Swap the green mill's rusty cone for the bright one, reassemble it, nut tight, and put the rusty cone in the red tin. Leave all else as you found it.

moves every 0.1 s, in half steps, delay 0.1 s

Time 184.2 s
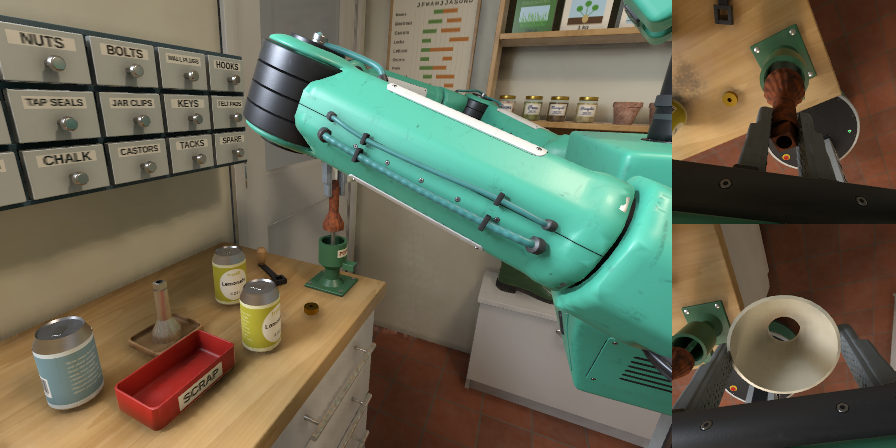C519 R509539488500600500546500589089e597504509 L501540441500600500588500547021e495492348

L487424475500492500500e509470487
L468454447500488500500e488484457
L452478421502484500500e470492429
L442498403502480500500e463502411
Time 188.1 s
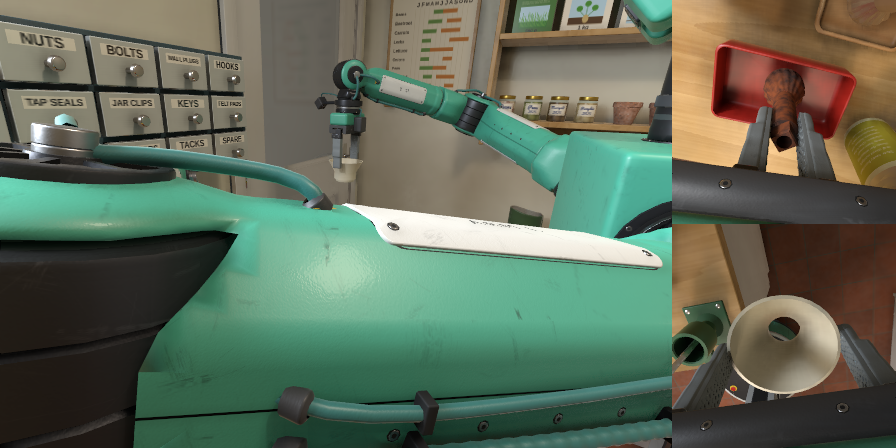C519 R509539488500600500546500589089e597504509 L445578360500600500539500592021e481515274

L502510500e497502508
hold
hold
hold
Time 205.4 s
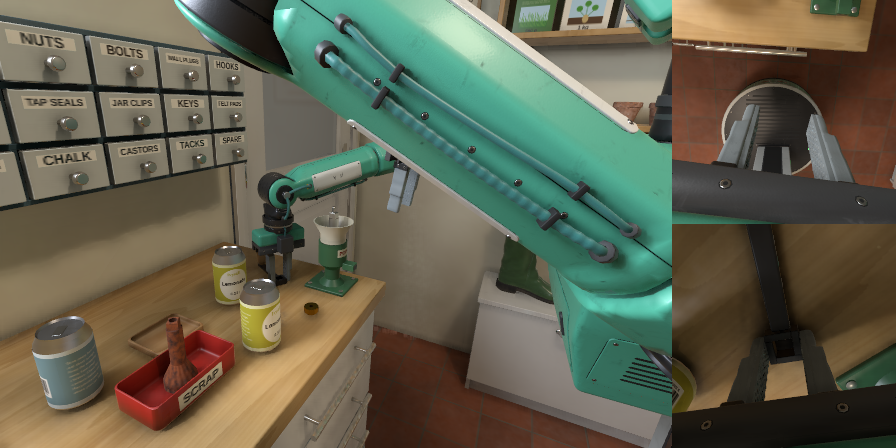C519 R470600441500600500583500556028e551526483 L530541401487599508554500584042e492478316

hold
R502476498e498488496
R502454498500498500500e500472496
R506426499502490498500
R512410499503482494500
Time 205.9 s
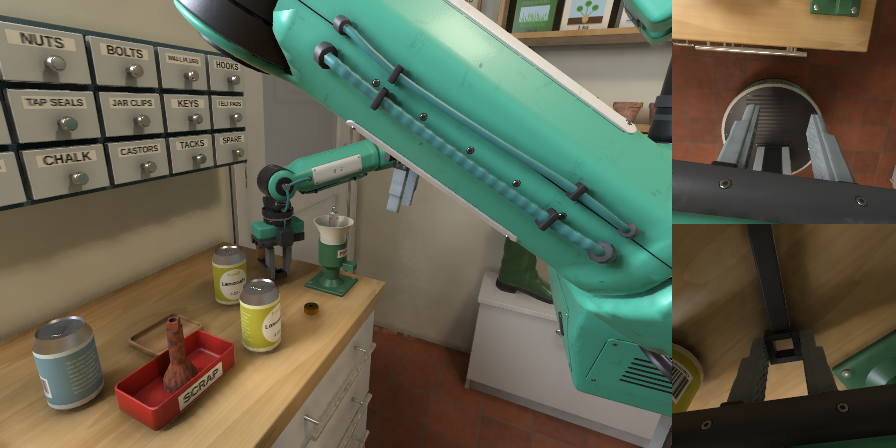C519 R471593441501600500582499558028e552521483 L530541401487599508554500584042e492479316

R518396498503478492500
R526398499503478492500
R536400500503478492500
R544402499503478490500
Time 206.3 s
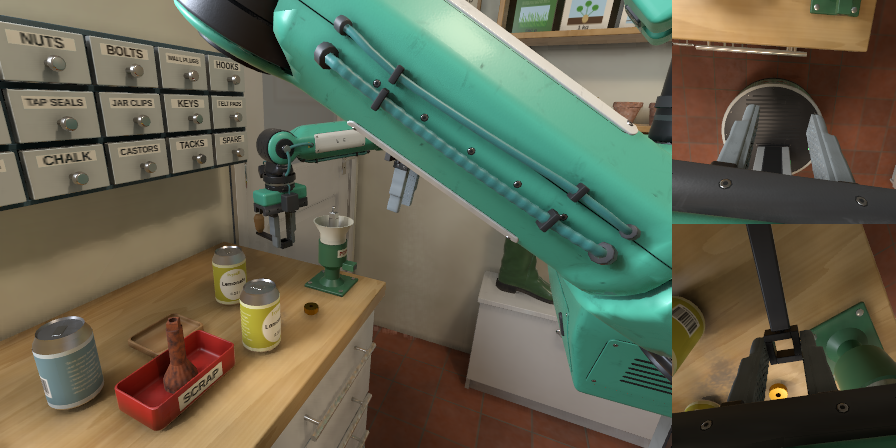C519 R476572441506600503571494570028e554511484 L530541401487599508554500584042e492479316

R554406498503478490500
R562412498501478490500e527456511
R572420499501476490500e534458517
R580430500501478490500e538466522
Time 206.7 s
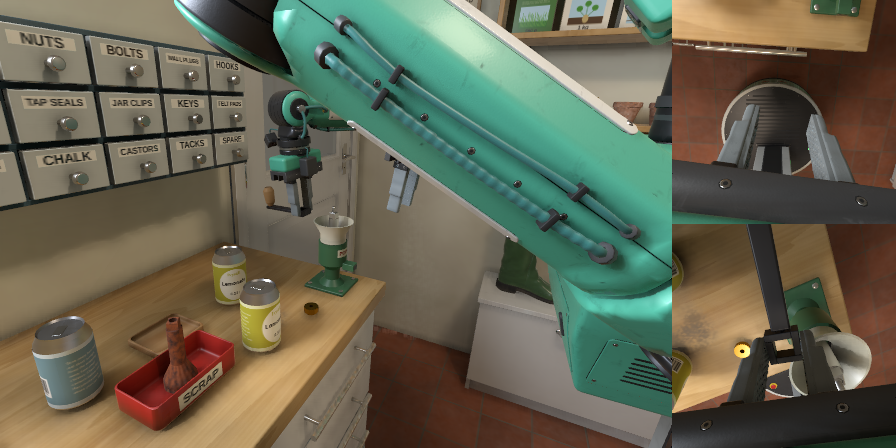C519 R488553441513599505558489581028e561501487 L530541401487599508554500584042e492478316

R576452498499482492500e535480523
R564476499499486494500
R540504500500490496500
R518524498
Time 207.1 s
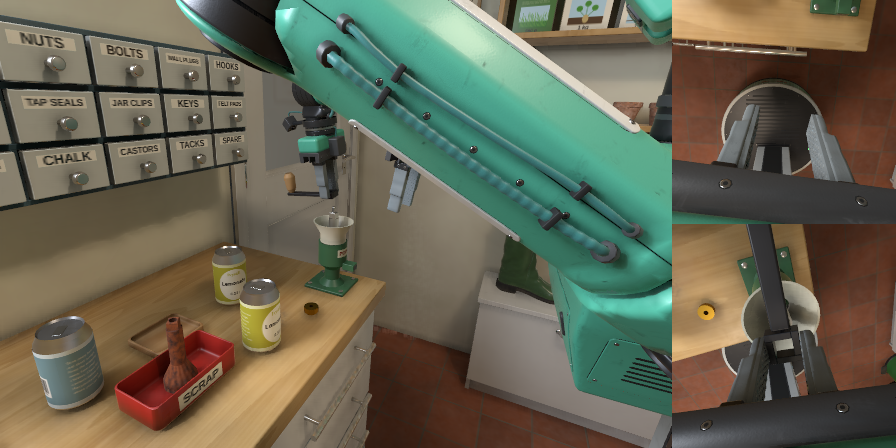C519 R501548442516598506548487587028e567499491 L530541401487599508554500584042e492479316

R504530498
R498526496
R498522496
R500518496502500500500
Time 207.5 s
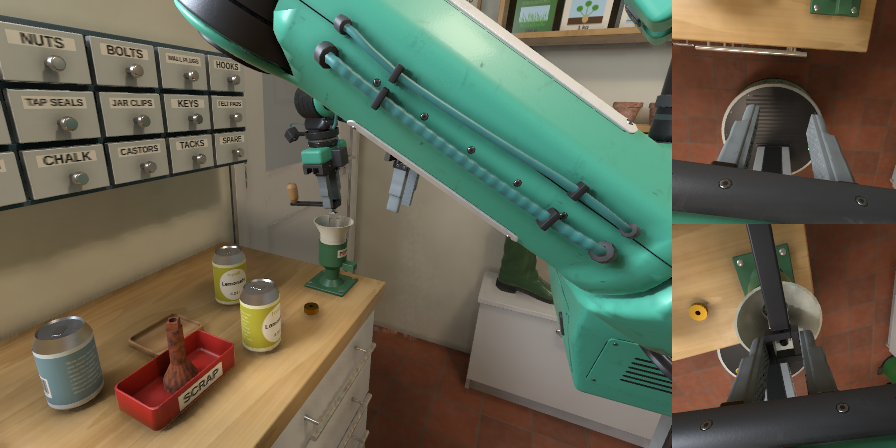C519 R500554441517598506548486587028e567502492 L530541401487599508554500584042e492479316

R502514498
R504508500
R508504501
R514504503
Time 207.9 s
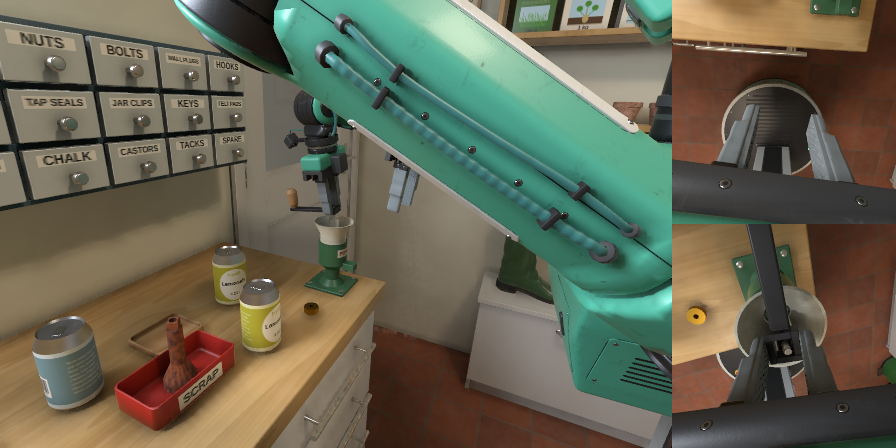C519 R501556441517598507548486587028e566503492 L530541401487599508554500584042e492478316

R516504502
R514502503500500502500
R512504503497500510500
R510506501494500519500
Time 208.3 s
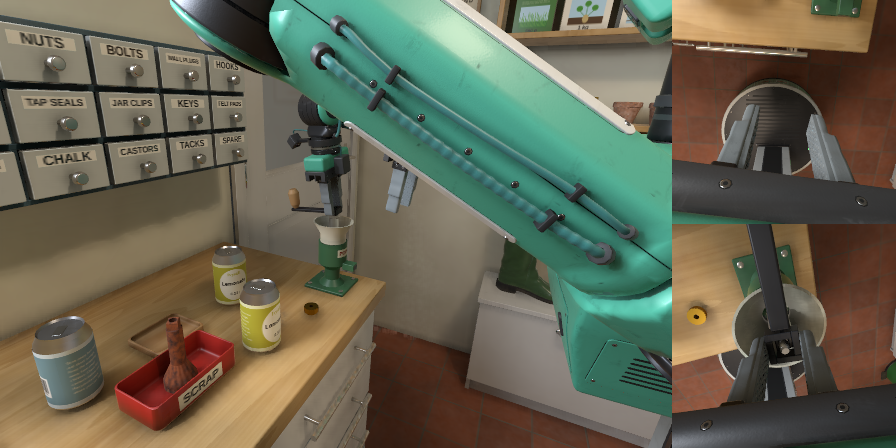C519 R501557441512599505549489587028e569503495 L529541401487599508554500584042e492478316

R504510502494500523500 L506498499
R500512500494498519500
R498510500497500510500e511506509
R500502500500500504500
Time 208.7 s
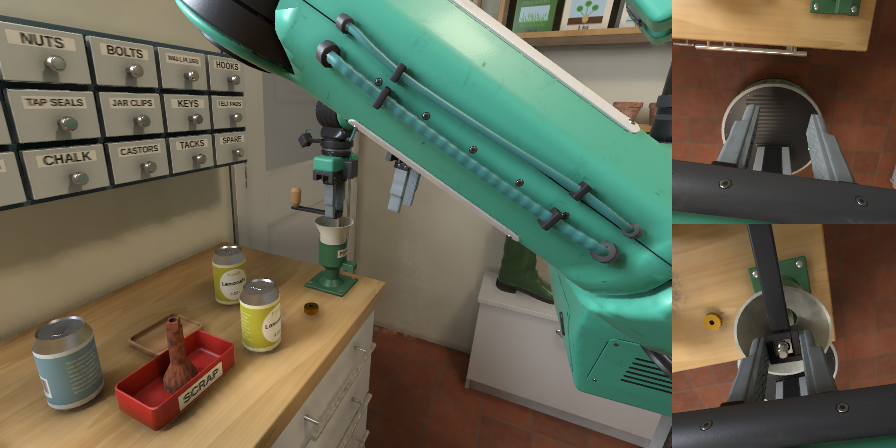C519 R501559441498600501549500587028e574506499 L530541401487599508554500584042e492479316

hold
hold
R500500500500500500519
hold
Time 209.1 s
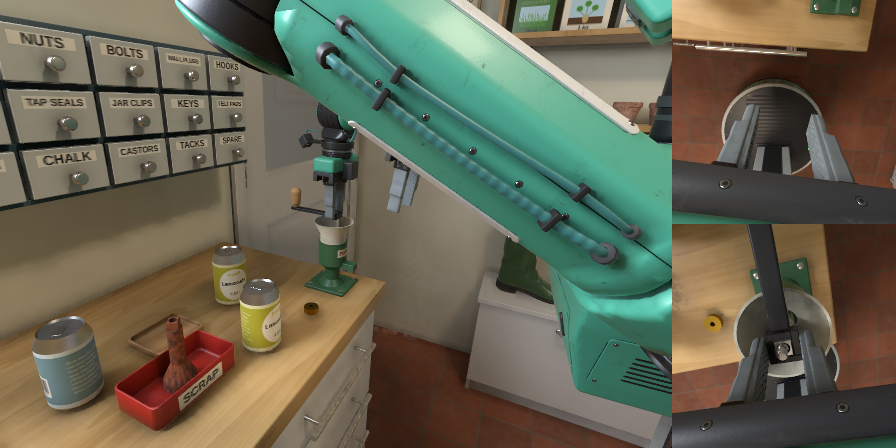C519 R501559441498600501549500587029e574505499 L530541401487599508554500584042e492479316

hold
R502498496
R502492496
R502470498
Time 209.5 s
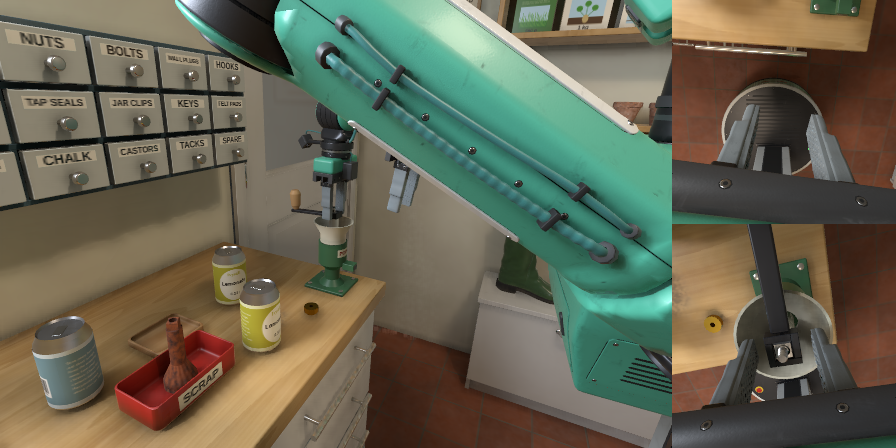C519 R501559441498600501549500587047e574505499 L530541401487599508554500584042e492479316

R500450496500498500494
R490444483500490500500
R481454468500478500500
R471480449500470500500
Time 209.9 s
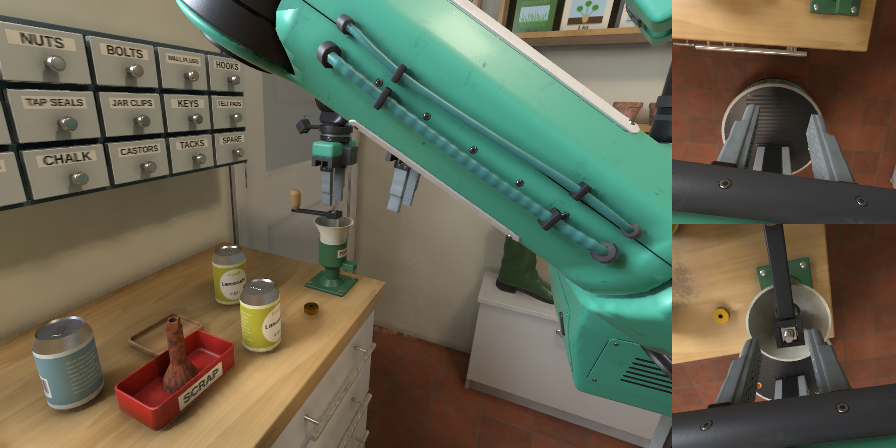C519 R499549439498600501542500591041e572501496 L530541401487599508554500584042e492479316

R466508439502466498500e443502458
R469534435502466498500e446510459
R477550436500464500500
R488564441500464500500
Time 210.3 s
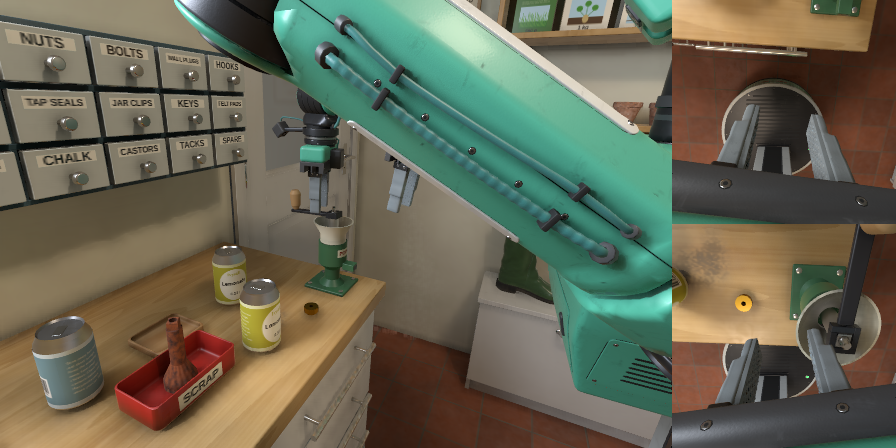C519 R492555426499600501518499598041e561503488 L530541401487599508554500584042e492479316

R494570444500466500500
R497576450500466500500
R499580456498464500500
R500586462498466500500e472546483
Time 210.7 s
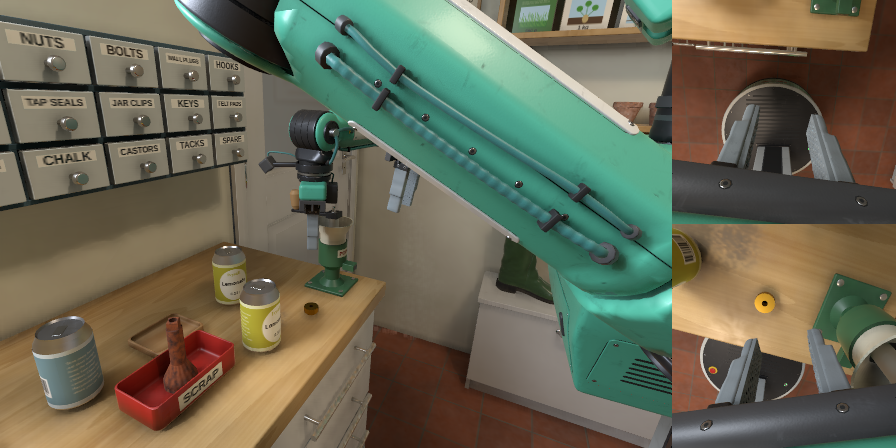C519 R491571415500600500492500600041e554512483 L530541401487599508554500584042e492479316

R503590472500466500500e479546488
R502580482500472500500e483542490
R503562490500478500500
R502534496
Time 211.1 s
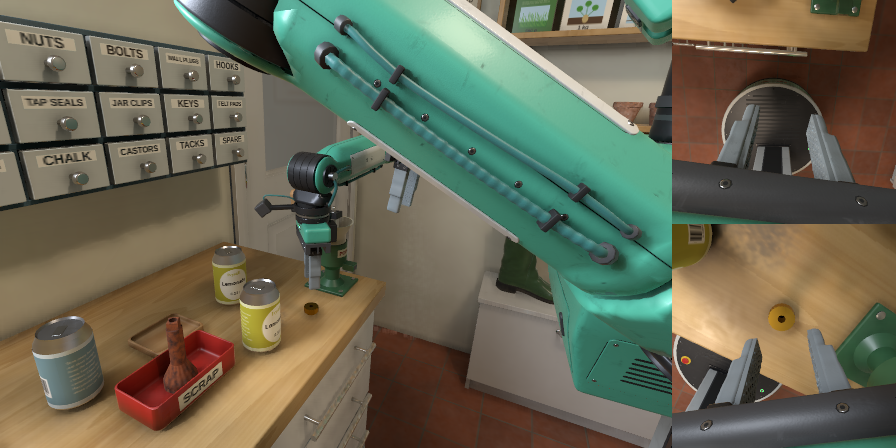C519 R491588411501600500472500596041e550520481 L530541401487599508554500584042e492479316

R502508500500496502500
R502498500
hold
R502502498
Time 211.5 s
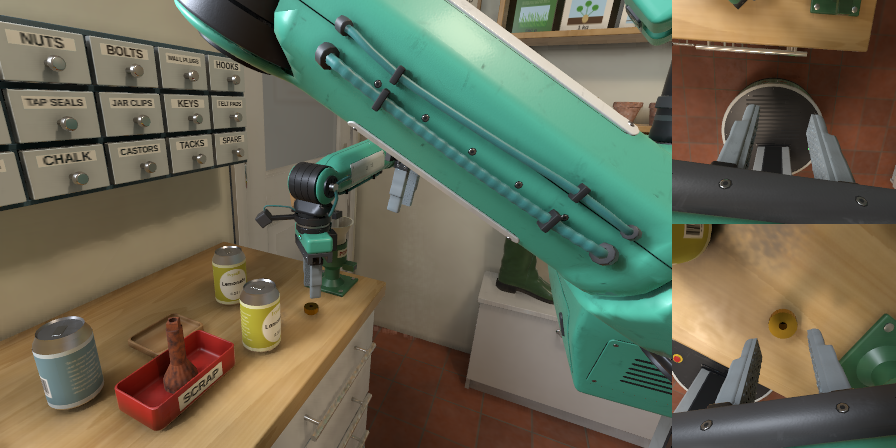C519 R491589411500600500470500595041e550521481 L530541401487599508554500584042e492479316

R502526498
R502550500
R500554500
R500542500
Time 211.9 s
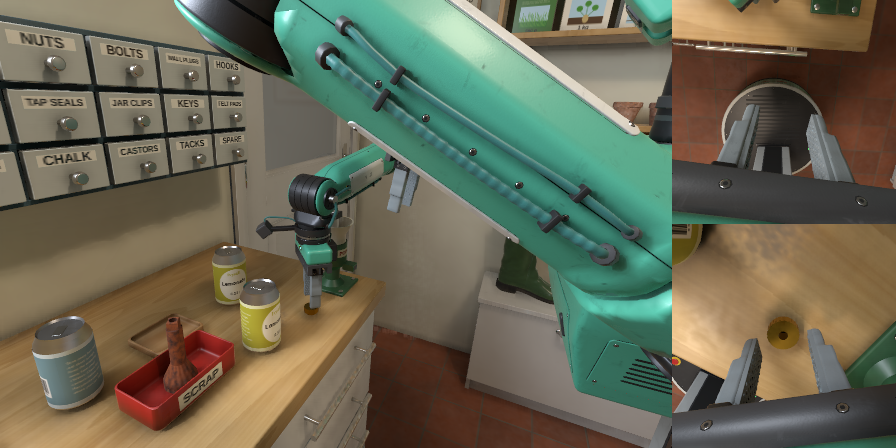C519 R491597411500600500470500595041e549525481 L530541401487599508554500584042e492479316

R502522498
hold
hold
R502498500500500500460
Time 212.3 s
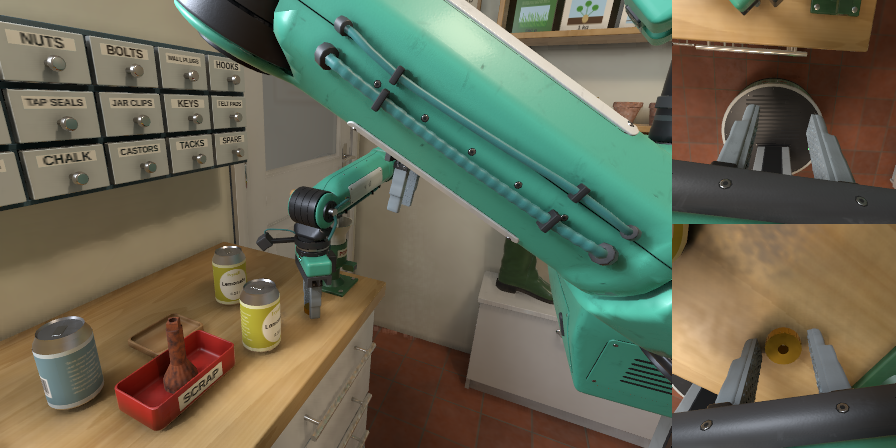C519 R491600411500600500470500595041e549527481 L530541401487599508554500584042e492479316

hold
hold
hold
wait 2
R502476500
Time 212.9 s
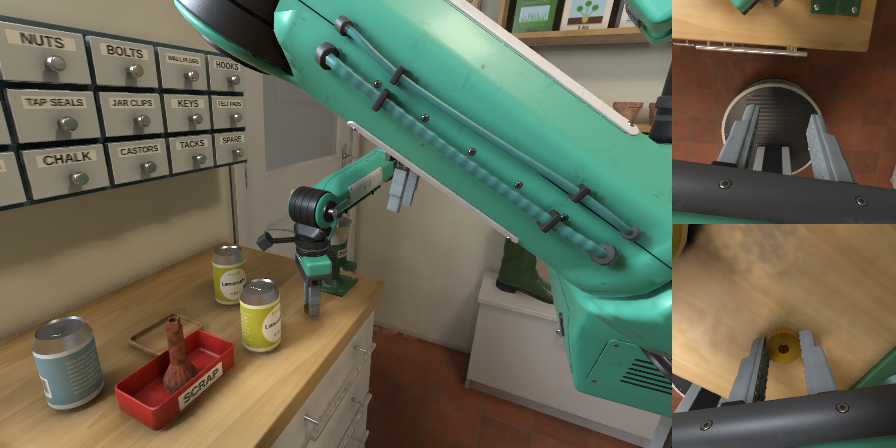C519 R491600411500600500470500595027e549527481 L530541401487599508554500584042e492479316

R502450500
R502422502
R505406508500502500500
R508394515500504500500
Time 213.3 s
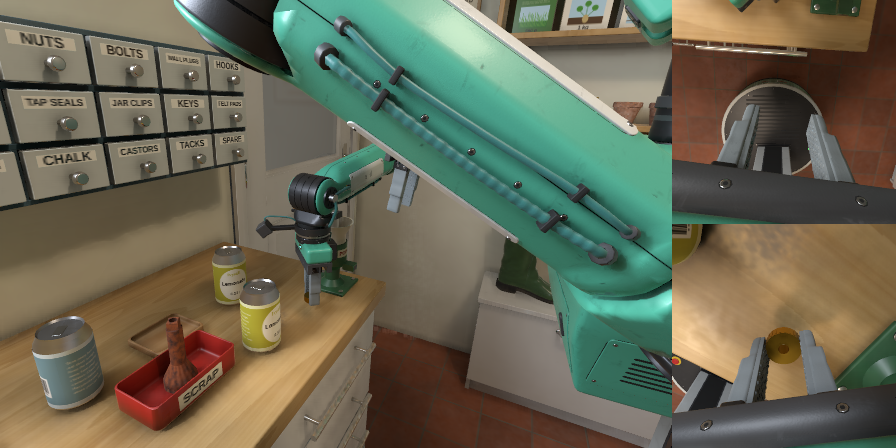C519 R491589411500600500470500595027e551520482 L530541401487599508554500584042e492479316

R511394525e524444514
R516396535500504500500
R519400544
R522408554500504498500
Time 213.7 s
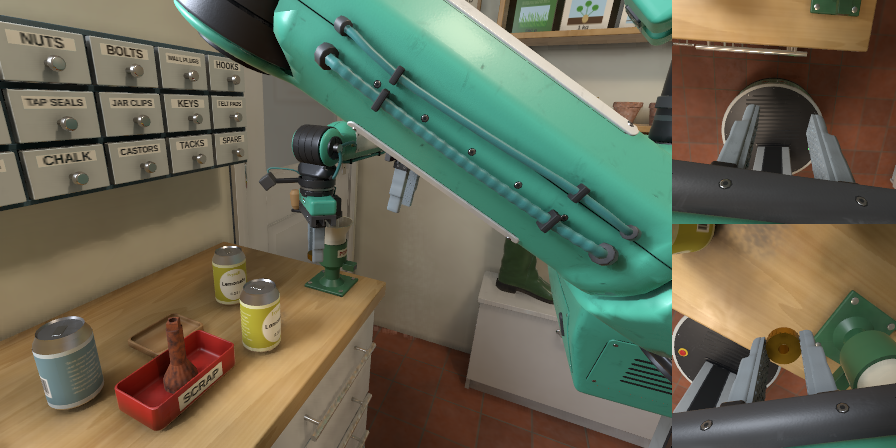C519 R494567417499600500473500596027e558509487 L530541401487599508554500584042e492479316

R523414562
R526422572502502500500
R528430576502504500500e554474535
R525446570e549480531
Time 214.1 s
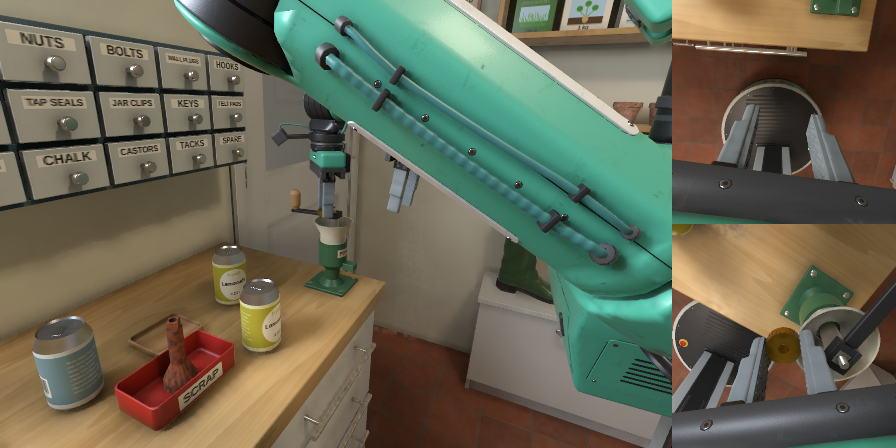C519 R498550432500600500475500597027e569503494 L530541401487599508554500584042e492479316

R520462554500502500500
R511480531
hold
hold
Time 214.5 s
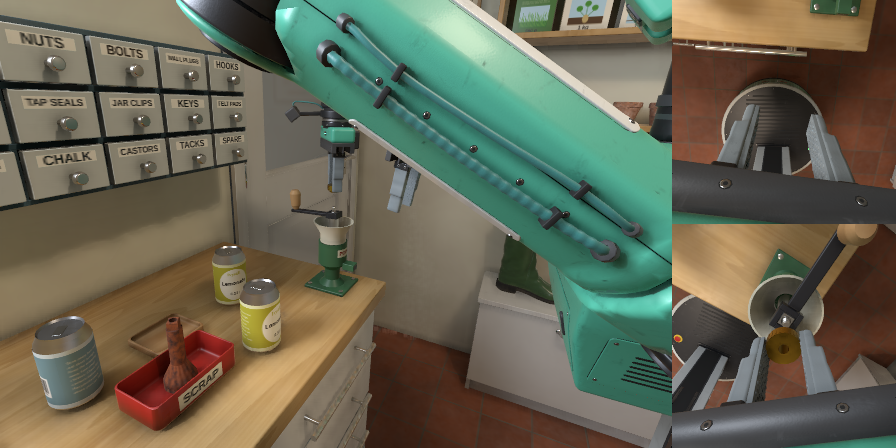C519 R502544442500600500476500597027e574502498 L530541401487599508554500584042e492479316

hold
hold
hold
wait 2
R502498496
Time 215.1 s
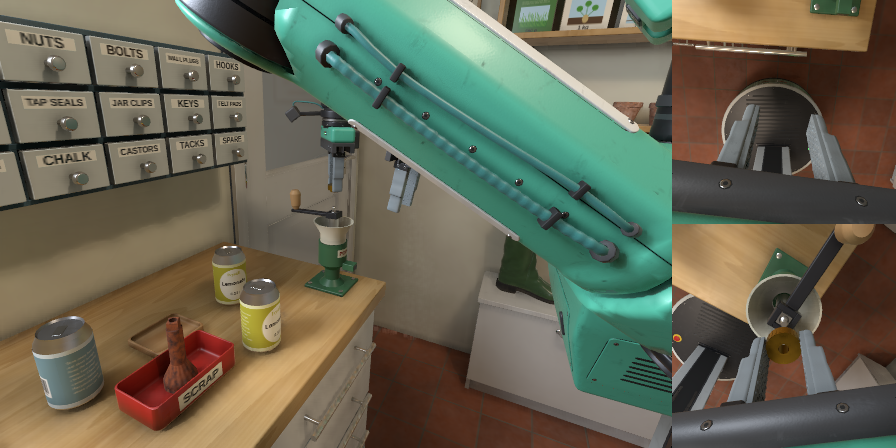C519 R502544441500600500476500597027e574502497 L530541401487599508554500584042e492478316

hold
hold
hold
R502520500
R502540500
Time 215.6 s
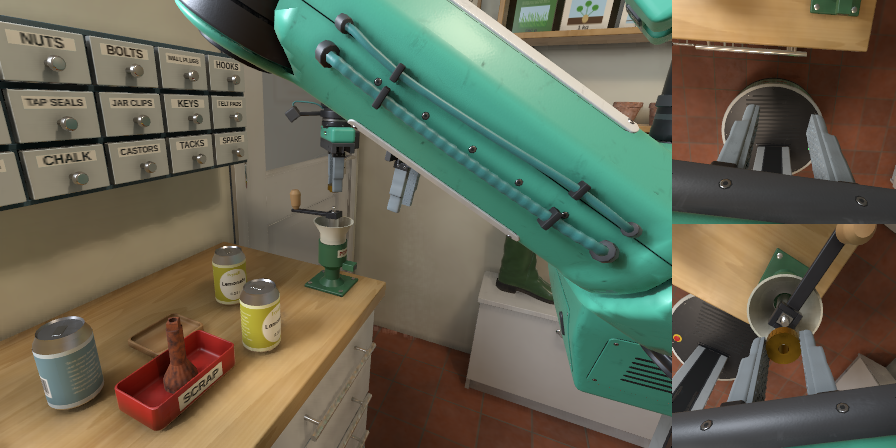C519 R502544441500600500476500597027e574502498 L530541401487599508554500584042e492478316

R502542500
R502530498
R502524498
R502520498500508500500
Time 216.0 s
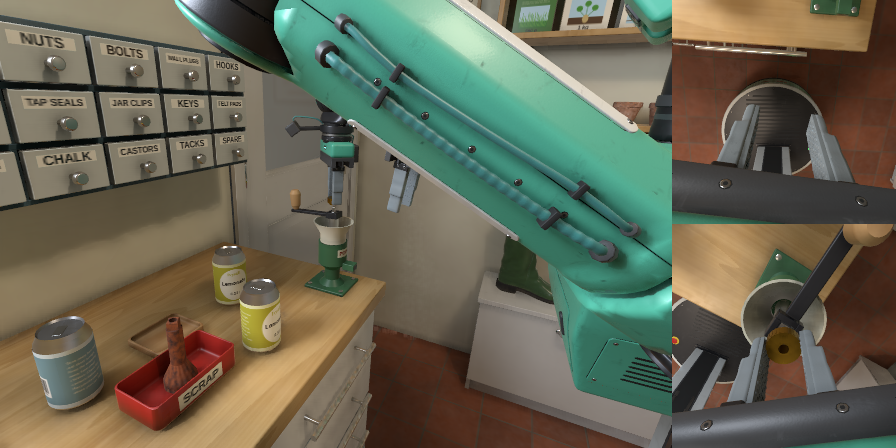C519 R502553441500600500476500597027e574506499 L530541401487599508554500584042e492478316

R502512498500546500500
R502504498500588500500e502486496
R502504498500612500500
R502504498500616500500
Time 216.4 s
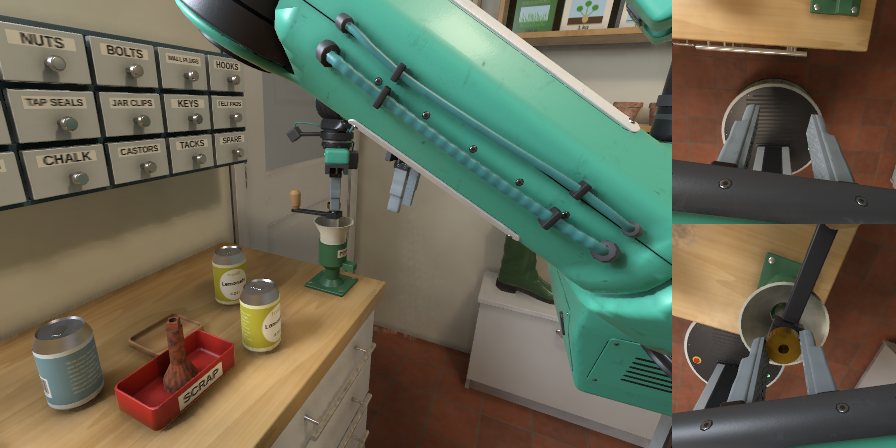C519 R502554441500600500518500598027e574504498 L530541401487599508554500584042e492479316

R502504498498616500500e502484496
R502504500498616500500
R502504500498616500500
R502504500498616500500e501482494
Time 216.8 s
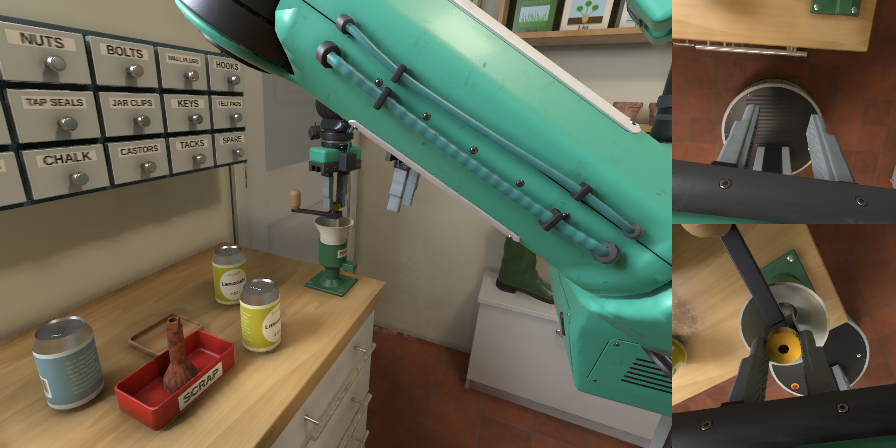C519 R501554441500600500585500553027e575501498 L530541401487599508554500584042e492479316

R504504500498616500500
R504504500498618500500
R504504500498616500500e503480494
R504504502500618500500
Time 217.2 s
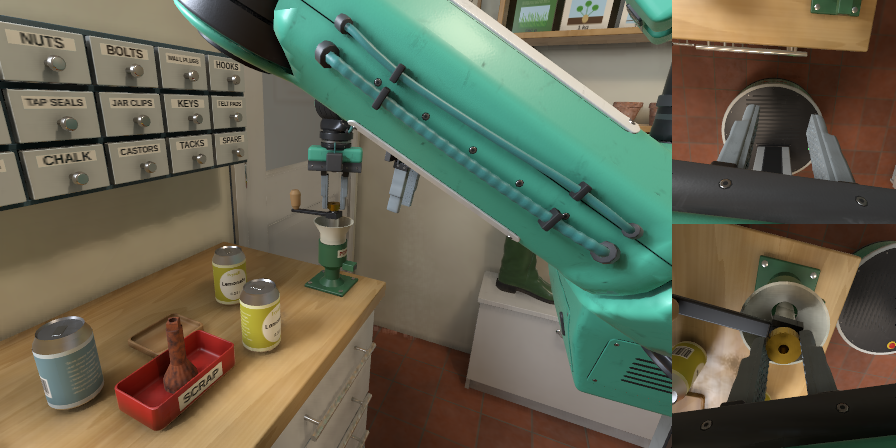C519 R501554441500600500596500472027e576496496 L530541401487599508554500584042e492478316

R506504499500616498500
R506504499500616498500e503478490
R506504499500616498500
R506504499498616498500
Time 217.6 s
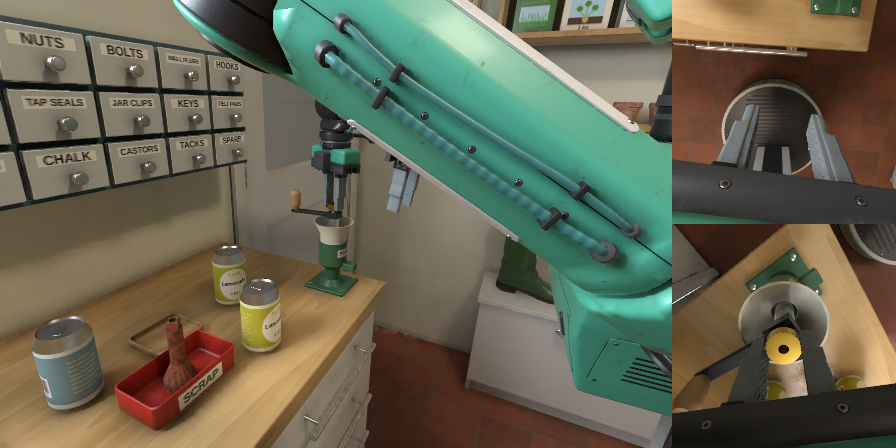C519 R501554441499600500544501410027e577490494 L530541401487599508554500584042e492479316

R506504499498618498500e503476490
R508504499498616498500
R508504499500616498500
R508504497500616498500
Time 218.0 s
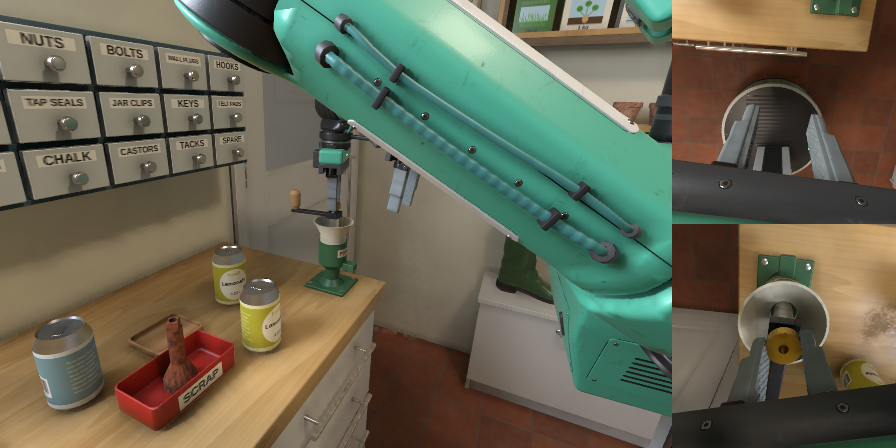C519 R501554441499600500463500407027e578485492 L530541401487599508554500584042e492478316

R506504497498616498500e502470480
R506504497498616498500
R506504497498616500500
R506504497498616500500
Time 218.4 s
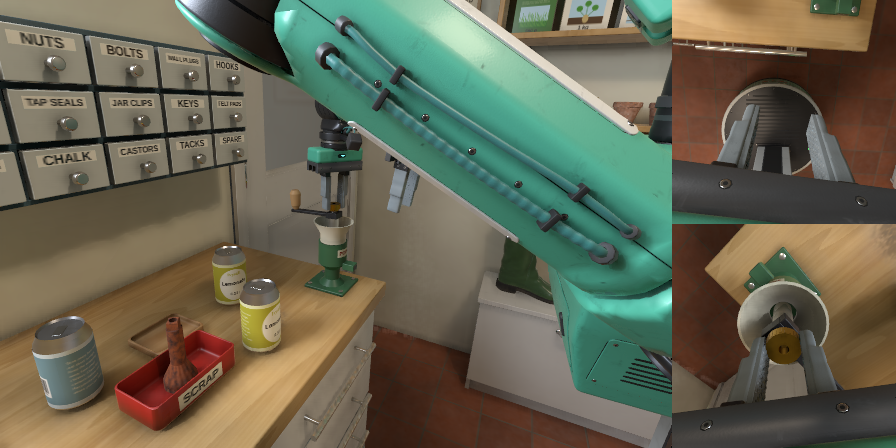C519 R501555442500600500406500465027e579478488 L530541401487599508554500584042e492479316

R506504497498618500500
R504504498498612498500e497466470
R504504498498586498500
R504504498500556500500
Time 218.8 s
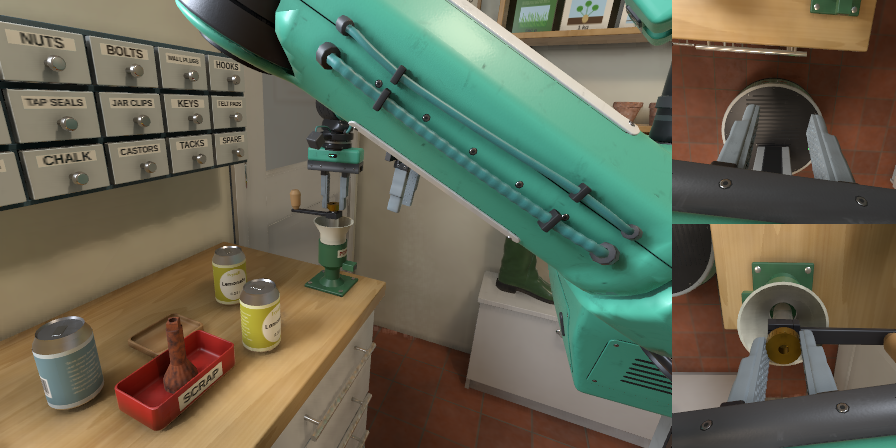C519 R501555441500600500410500543027e580471483 L530541401487599508554500584042e492479316

R504504498500530500500
hold
hold
R504504498500454500514
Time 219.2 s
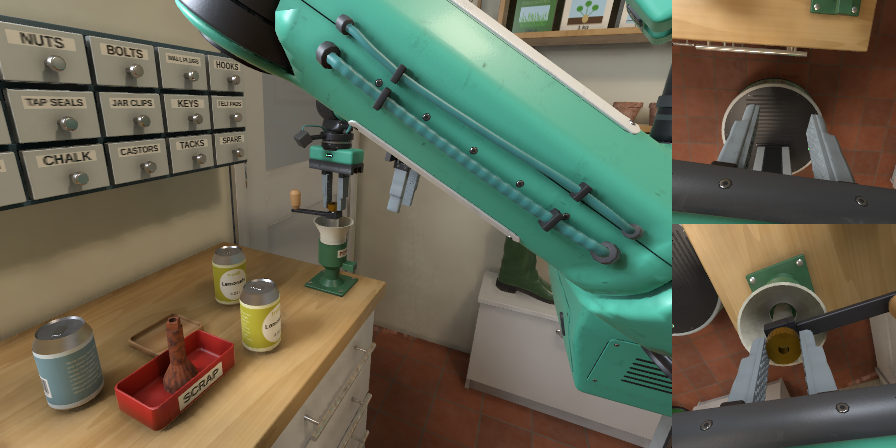C519 R501555441499600500419499559027e581470482 L530541401487599508554500584042e492479316

R504504498500408500500
R504504498500386500500
R502498498502382500500
R502496498502384500500e490534519
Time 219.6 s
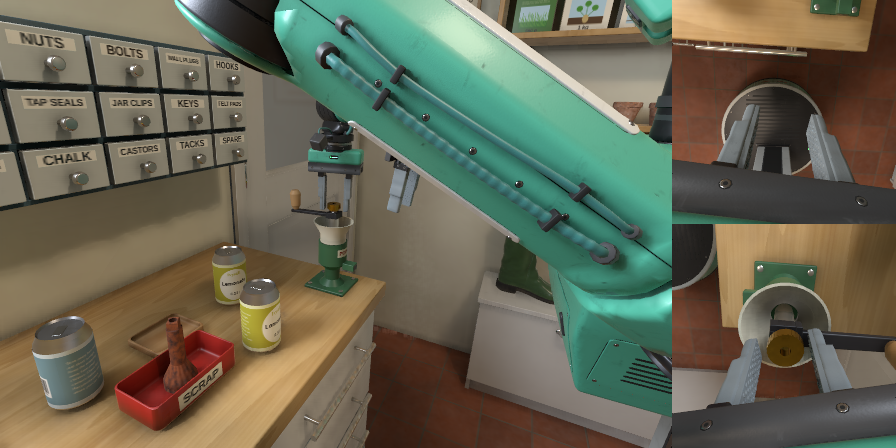C519 R502555441500600500400500500041e579478487 L530541401487599508554500584042e492479316

R502498496502384500500
R502498498500386500500
R500498498500386500500e492532517
R500500498500386502500
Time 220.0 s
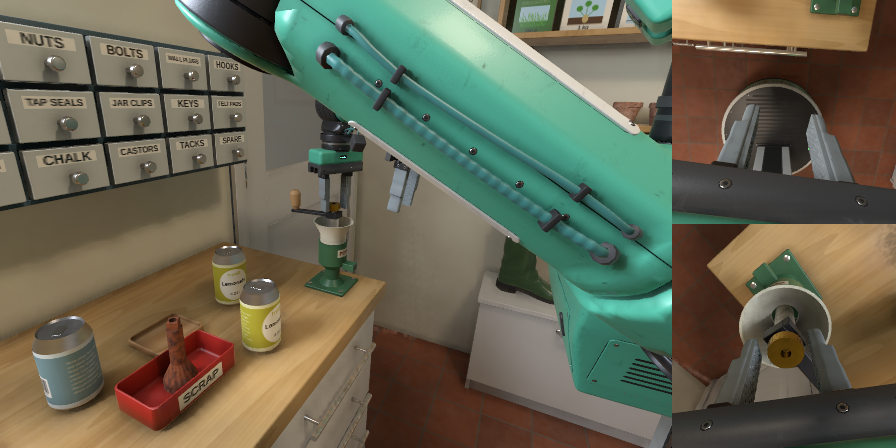C519 R502555441500600500433500426041e578484491 L530541401487599508554500584042e492479316

R502500498500384502500
R502498498500384500500e493530513
R502498498502384500500
R502498498502386500500
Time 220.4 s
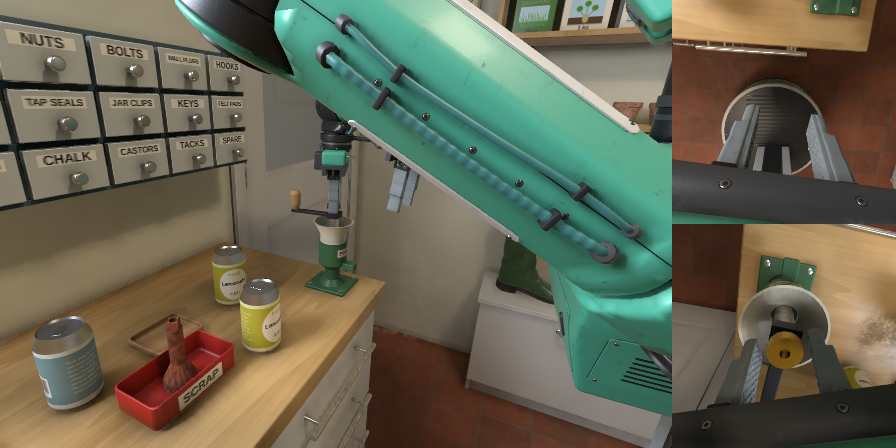C519 R502555441500600500510500400041e577490494 L530541401487599508554500584042e492479316

R502498498500384500500e493528511
R502498498500386500500
R502498498500384500500
R502500498500386500500e493524507
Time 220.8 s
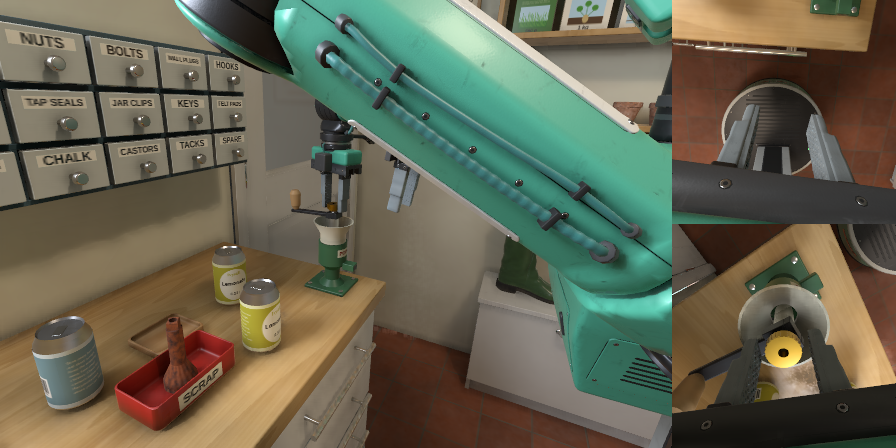C519 R502555441500600500581500441041e576496496 L530541401487599508554500584042e492479316

R502500498500386502500
R502498498502386502500
R502498498502386500500e492522503
R502498498502384500500
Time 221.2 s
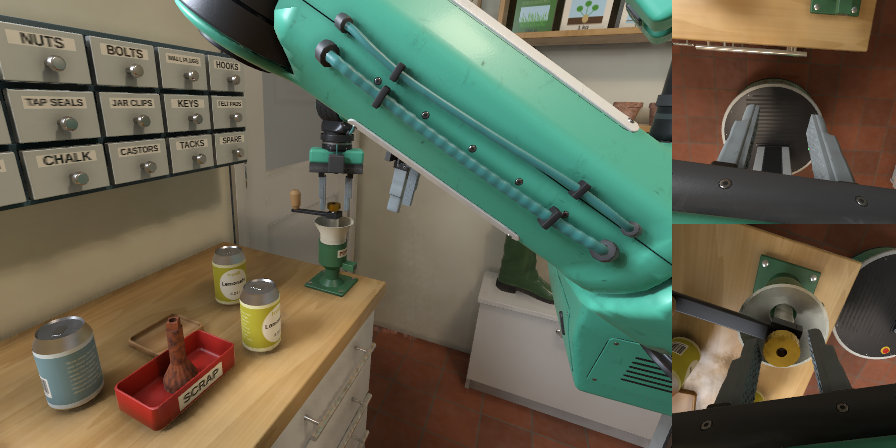C519 R502555441500600500598500520041e575500498 L530541401487599508554500584042e492479316

R502498498500386500500
R502498498500386500500e492520503
R500498498502384500500
R502498498502386500500
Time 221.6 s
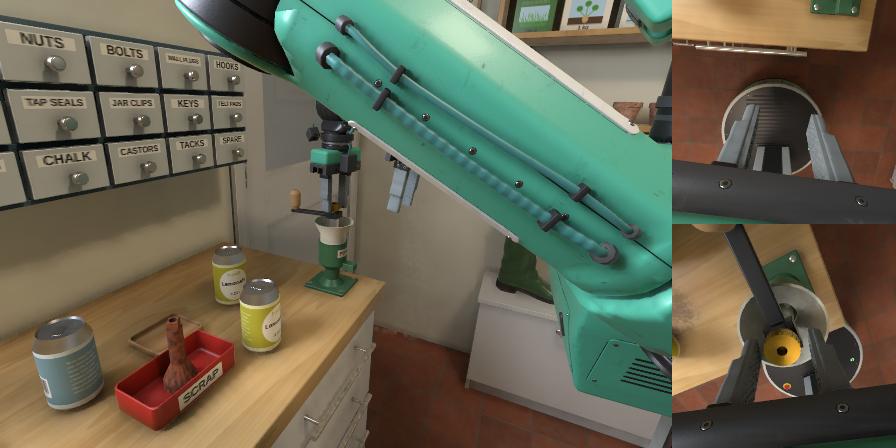C519 R502555441500600500551500586041e574504499 L530541401487599508554500584042e492478316

R502500498500390500500e492520501
R502500498500410500500
R502498498502440500460
R502498498502512500500
